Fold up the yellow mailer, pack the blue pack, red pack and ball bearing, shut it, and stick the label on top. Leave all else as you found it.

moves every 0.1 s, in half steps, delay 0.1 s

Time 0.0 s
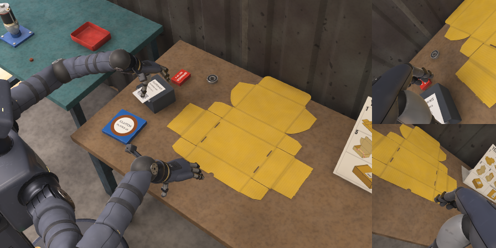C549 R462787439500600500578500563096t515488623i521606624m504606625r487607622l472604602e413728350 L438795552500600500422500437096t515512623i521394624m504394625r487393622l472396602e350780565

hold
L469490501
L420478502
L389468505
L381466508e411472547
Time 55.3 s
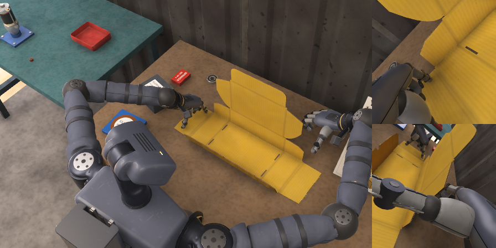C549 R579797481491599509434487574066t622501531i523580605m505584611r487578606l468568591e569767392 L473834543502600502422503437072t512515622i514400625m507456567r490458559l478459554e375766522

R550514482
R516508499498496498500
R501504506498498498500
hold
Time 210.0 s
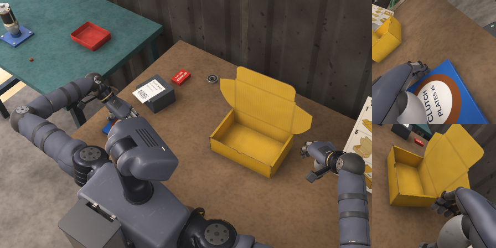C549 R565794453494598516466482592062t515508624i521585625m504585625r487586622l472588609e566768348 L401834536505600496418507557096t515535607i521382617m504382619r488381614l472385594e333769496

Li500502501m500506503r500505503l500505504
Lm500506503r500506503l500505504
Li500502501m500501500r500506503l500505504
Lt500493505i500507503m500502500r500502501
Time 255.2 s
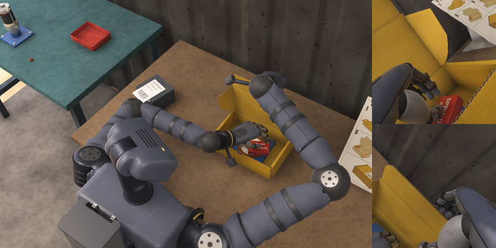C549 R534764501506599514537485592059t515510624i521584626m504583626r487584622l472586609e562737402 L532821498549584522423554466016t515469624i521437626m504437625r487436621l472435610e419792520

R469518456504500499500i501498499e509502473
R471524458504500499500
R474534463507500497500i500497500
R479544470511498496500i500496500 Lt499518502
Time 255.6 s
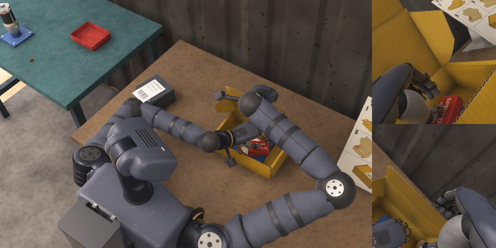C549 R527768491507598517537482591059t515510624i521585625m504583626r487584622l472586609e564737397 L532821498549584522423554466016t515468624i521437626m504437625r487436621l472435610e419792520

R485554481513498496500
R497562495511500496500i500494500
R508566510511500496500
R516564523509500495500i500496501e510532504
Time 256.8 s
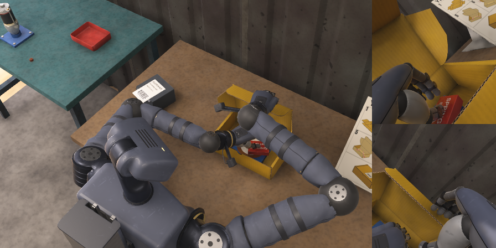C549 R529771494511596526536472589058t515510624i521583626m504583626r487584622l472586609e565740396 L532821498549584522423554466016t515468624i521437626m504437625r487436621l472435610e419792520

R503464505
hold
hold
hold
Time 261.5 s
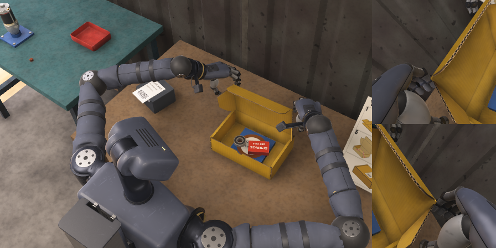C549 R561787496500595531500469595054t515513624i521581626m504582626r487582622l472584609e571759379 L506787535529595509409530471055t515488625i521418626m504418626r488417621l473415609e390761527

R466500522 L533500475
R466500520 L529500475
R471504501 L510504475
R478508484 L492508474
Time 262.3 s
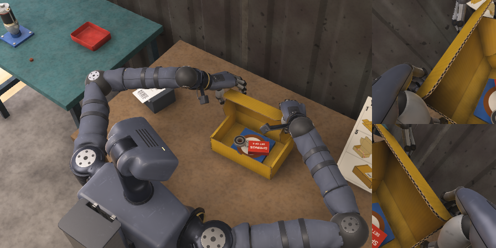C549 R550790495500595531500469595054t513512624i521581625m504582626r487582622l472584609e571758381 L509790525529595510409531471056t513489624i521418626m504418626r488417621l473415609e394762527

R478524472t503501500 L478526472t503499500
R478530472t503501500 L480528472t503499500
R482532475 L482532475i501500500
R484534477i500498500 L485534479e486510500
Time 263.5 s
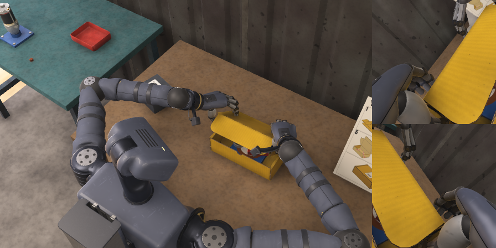C549 R542802485500595531500469595055t516512624i521582625m504582626r487582622l472584609e571764372 L502802515530595510410531471056t515489624i521417625m504418626r488417621l473415609e388768527

R531474495t501496500l500503500e498484486 L491504505
R525446498t500498500i500502500e497476493 L491504503i500504499
R506426503498502500500t499500500i500502500 Lt501499499
R478424508494510501500t499500500
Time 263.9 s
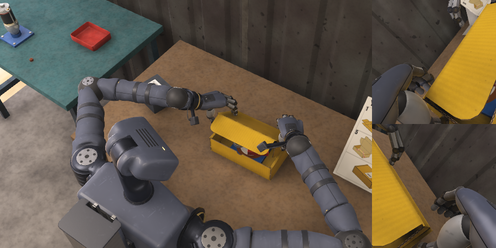C549 R547794485500595531500469595062t516508625i521584625m504585626r487586622l472587609e571761370 L501803516529595510410531471056t516488624i521416625m504418626r488417621l473415609e387768526

R453438514487518502500 Li499506500
R424466519477526504500 Lt500499500
R403488522471534505500e481436612
R396500525471540505500e464430626 Lt500499501i500506500
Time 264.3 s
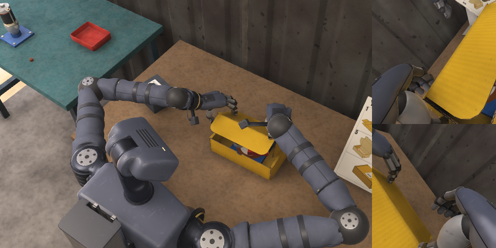C549 R535783488501598518516482597062t516508625i521585625m504585626r487586622l472587609e570752382 L501803516529595510409531471056t516489624i521417625m504418626r488417621l473415609e387768526

R403502522473538503500
R439502512482522501500
R481500503494508501500
hold
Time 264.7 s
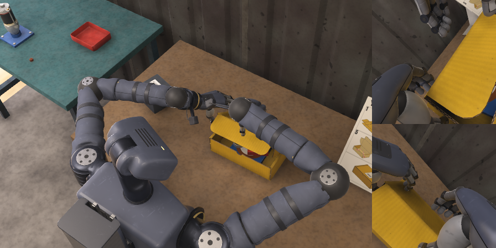C549 R518784491501600501537498593062t516508625i521585625m504585626r487586622l472587609e562740405 L500803516529595509410531471055t516488624i521417625m504418626r488417621l473415609e387768526

hold
Lt499500500
Lt500500499i500505501
R498498502 Lt500500499
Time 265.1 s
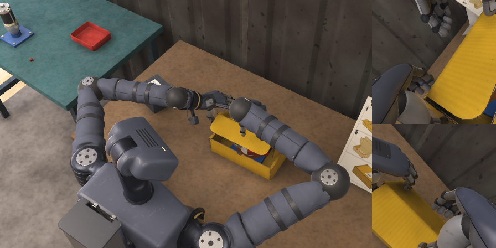C549 R519784491501600502538498593062t516508625i521585625m504585626r487586622l472587609e562740405 L501803516529595510410531471055t515489624i521418625m504418626r488417621l473415609e387768526

Lt501500500
Lt500500501
hold
Li501504499
Li501503499
R500510500496498501500 Li500502500m500501500r500507500l500506500
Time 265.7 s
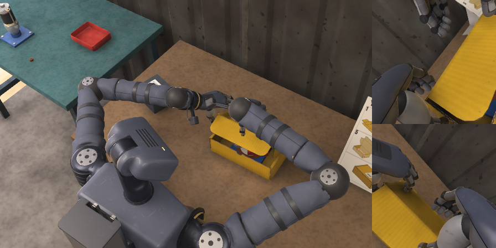C549 R518783491501600502538498593062t516508625i521585625m504585626r487586622l472587609e562740406 L501802516529595510410531471055t515489625i521419626m504418626r488417621l473415609e387768526

R498526498489498504500 Lt501493499i500504499m500502499
R498536498 L496492511
R498534498500500500500 L493476531500504500500t501493499m500502499l500502500
R499524496504500499500 L498474548501514504500t500495500i500505500m500503500r500502500l500503500
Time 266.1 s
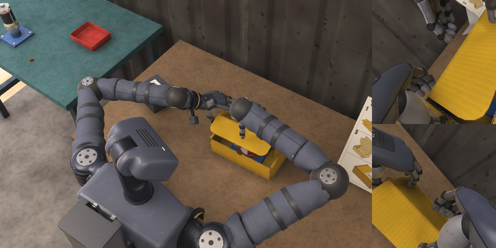C549 R518788490499600497537503593062t516508625i521585625m504585626r487586622l472587609e562742407 L500802517529595509409531471050t515485624i521420625m504419625r488424622l472421609e386768526

Re502506498 L508486558500530510500t500495499i500505500m500504500r500497500l500498500e504468501
L527498557500542512500t499503501i500499501m500502501r500497500e532476504
R500504500t499501499 L549504545502546511500e562496507
L567512524504550511500e592510506
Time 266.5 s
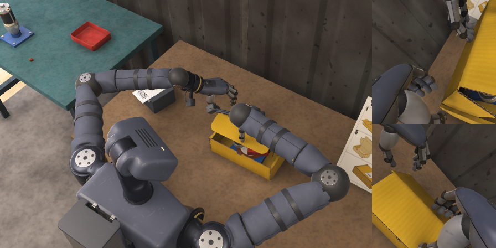C549 R518791490500600499537501593063t516508625i521585625m504585626r487586622l472587609e563744406 L504799529523597503403524494042t515481624i521424625m504423625r488422621l472420609e392763527

Re498496500 L556510508505538509500t500502500
L525504498
hold
L496500499500500498500
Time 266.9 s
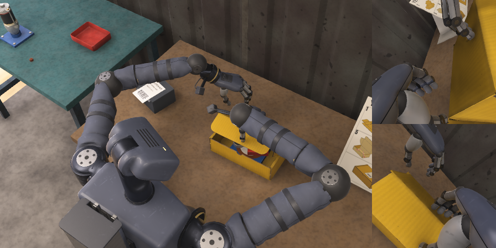C549 R518791490499600499537501593062t515508624i521586625m504585626r487586622l472587609e563743406 L513801531519598501403518516047t515484625i521422626m504422625r488421621l472419609e402764527

Rt500500501
R502500500 L500500500
hold
Ri500499500 L500500500
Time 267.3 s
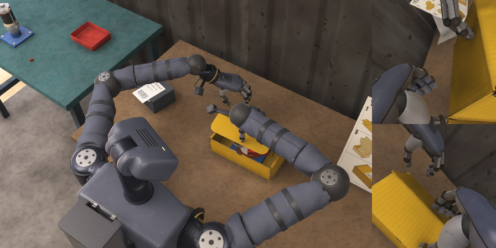C549 R518791490499600499537501593062t515508624i521586625m504585626r487586622l472587609e563743406 L513801531519598501403519516047t515484625i521422626m504422625r488421621l472419609e402764527

L513502498500508502500
L525504496502516502500
L531506495503518505500
L533508496503520505500
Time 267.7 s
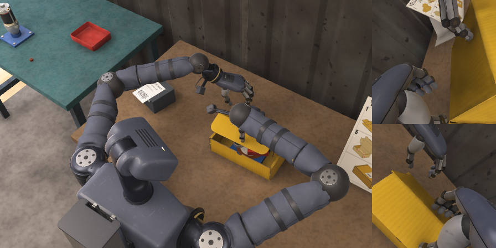C549 R518791490499600499537501593062t515509625i521586625m504585626r487586622l472587609e563743406 L515801530519598500404518522047t515484625i521422626m504422625r488421621l472419609e406765527

L550514494505530507500
Rt500500499i500499500 L570524492507542509500
L570536492508546510500
L554546495509540508500
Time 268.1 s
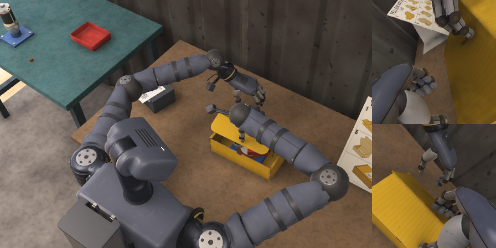C549 R518791490500600499537501593062t515508625i521586625m504585626r487586622l472587609e563743406 L526805529513599500411512544047t515485625i521422626m504422625r488421621l472419609e424768523

Ri501499500 L525554496506524503500
L503556496
L493548495e487520506
L492534490
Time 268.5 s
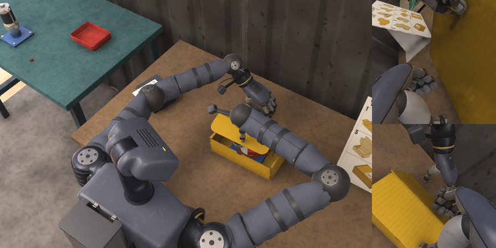C549 R518791490499600499537501593062t515508624i522585625m504585626r487586622l472587609e563743406 L533816528510600501421507561047t515484625i521422626m504422625r488421621l472419609e438773516

Rt500500501i500499501 L493518493
hold
hold
Ri499499500
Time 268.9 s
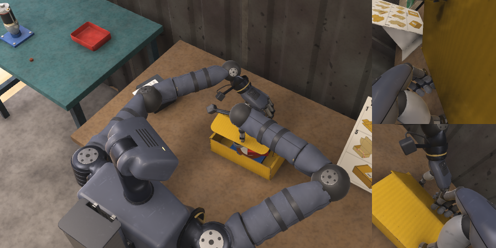C549 R518791490499600499537501593062t515508625i522585626m504585626r487586622l472587609e563743406 L532821526510599501421507561047t515484625i521422626m504422625r488421621l472419609e436775517

R500502500502500498500i499501500r500497500l500498500
R500514498522500492500t500505500i499499500m500498500r500495500l500496500 L498500498
R500528498541500485500t500507500 L495500495
R502532502539500486500
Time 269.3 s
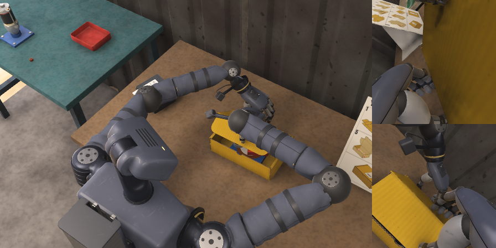C549 R518793490504599510537489592061t515509625i521585626m504585626r487583622l472584610e564744405 L532821526510599501421507561047t515484625i520422626m504422625r488421621l472419609e436775517

R507534509526500490500t500506499i500498499m500498499r500498500l500498500
R511534518t501506499i500497499m500498499r500498500 Li502500500
R515536521m500498500l500498500
R510536514502500500500t501503500i500499500
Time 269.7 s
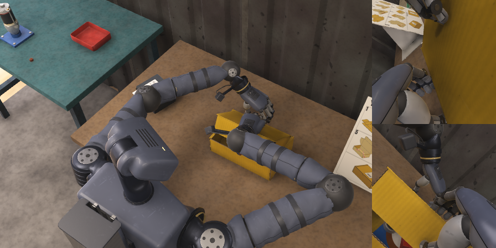C549 R520800493510596525535473589056t514512624i521583625m504582625r488580622l472582610e566751403 L531821526510599501421507560047t515484624i520422626m504422625r488421621l472419609e435775518

R503536507504500499500t501502500
R500530502t501501500i500501500m500501500e499512506 Li502501500
R498522500500500500500t501501500
R497516495i500501500
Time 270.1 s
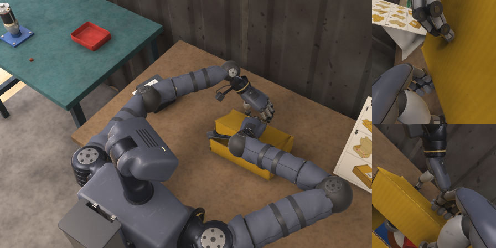C549 R521806494511596527535471589059t515509624i521584625m504582625r488579622l472581609e566755404 L531821526510599501421507560047t515484624i520422625m504422625r488421621l472419609e435775518

R495514493t500502500 Li503501500
R495514493498500502500i501500500
R493514493493500503500
R495512493
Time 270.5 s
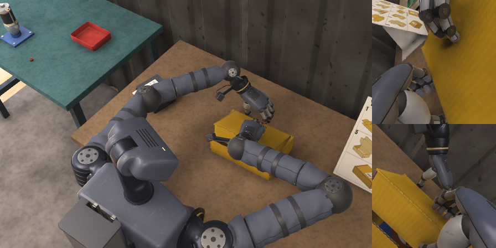C549 R520808493510596527535472589065t516506624i521586625m504586625r488579622l472581609e566756404 L531821526510599501421507560047t515484624i521422625m504422625r488421621l472419609e435775518

R498508498496500501500
Rt499505500
Rt498506500
R498506498496500501500m501496500 Li501500500
R497506491487500504500t498507500
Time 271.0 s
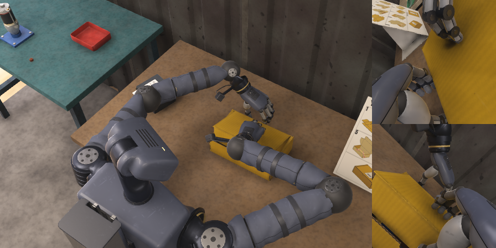C549 R519809492510596525536473589066t516506624i521587625m504587625r488579622l472581609e566756405 L531821526510599501421507560047t515484624i522422625m504422625r488421621l472419609e435775518

R496508485476500508500t498508500
R496512487472500511500t499510500i500496500m500494499 L503490505i500500499
R497516493472498511500t501511500i499494501m500492500 L508474514
R498516498474498510500t501507500i499496500m500493500 L510448514i499500500
